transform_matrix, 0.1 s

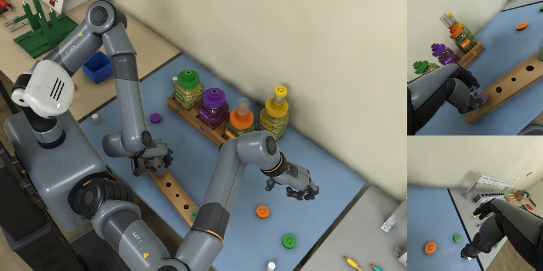R 499 -420 250, -1 -1 -100, 71 -70 -1, 85, tips 17 -4 124, 28 97 125, 6 98 124, -13 40 66. L 305 -63 80, 1 0 -100, -100 0 -1, 26, tips 17 -26 123, 25 -67 124, 6 -70 125, -13 -40 62. Base. Camera -1 -706 1207, 35 47 -81, 81 -58 1
right matrix: 0.701 0.713 -0.015 0.499 0.713 -0.701 -0.008 -0.420 -0.016 -0.005 -1.000 0.250; gripper: 0.085; thumb: 0.017 -0.004 0.124; index: 0.028 0.097 0.125; middle: 0.006 0.098 0.124; ring: -0.013 0.040 0.066
left matrix: 0.004 -1.000 0.007 0.305 -1.000 -0.004 -0.005 -0.063 0.005 -0.007 -1.000 0.080; gripper: 0.026; thumb: 0.017 -0.026 0.123; index: 0.025 -0.067 0.124; middle: 0.006 -0.070 0.125; ring: -0.013 -0.040 0.062
base: 0.000 0.000 0.000

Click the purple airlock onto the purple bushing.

right matrix: 0.701 0.713 -0.014 0.499 0.713 -0.701 -0.008 -0.420 -0.016 -0.004 -1.000 0.251
left matrix: 0.004 -1.000 0.007 0.309 -1.000 -0.004 -0.006 -0.061 0.006 -0.007 -1.000 0.105; gripper: 0.011; thumb: 0.023 -0.068 0.103; index: 0.023 -0.044 0.116; middle: 0.006 -0.047 0.115; ring: -0.013 -0.040 0.060
